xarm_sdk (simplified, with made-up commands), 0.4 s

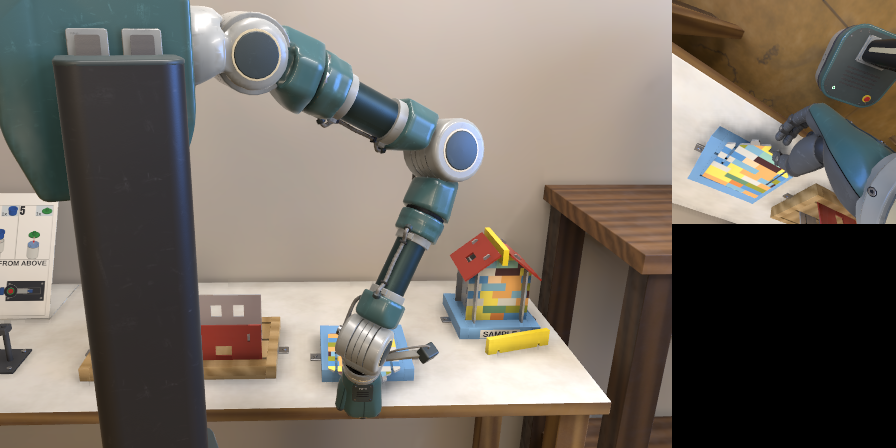R 124 -388 38, 86 -34 -37, -34 14 -93, 16, tips 15 31 124, 23 62 125, 6 63 126, -10 40 66, -21 39 60. Base. Camera -742 30 673, 88 -36 -32, -38 -93 1
arm.set_servo_cartesian([123.7, -387.8, 38.1, -111.7, 0.1, -111.4])
arm.set_gripper_position(143)
arm.move_thumb(15.1, 31.2, 124.2)
arm.move_index(23.3, 62.2, 125.4)
arm.move_middle(6.3, 62.5, 125.5)
arm.move_ring(-9.8, 40.4, 66.0)
arm.move_little(-21.3, 39.1, 59.7)
base.move(0.0, 0.0, 0.0)

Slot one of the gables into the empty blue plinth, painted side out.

arm.set_servo_cartesian([140.8, -396.2, 33.7, -111.7, 0.0, -111.5])
arm.set_gripper_position(147)
arm.move_thumb(14.6, 31.4, 124.0)
arm.move_index(23.3, 62.4, 125.4)
arm.move_middle(6.3, 63.2, 125.4)
arm.move_little(-21.1, 39.1, 59.8)
base.move(-0.1, -0.1, 0.0)
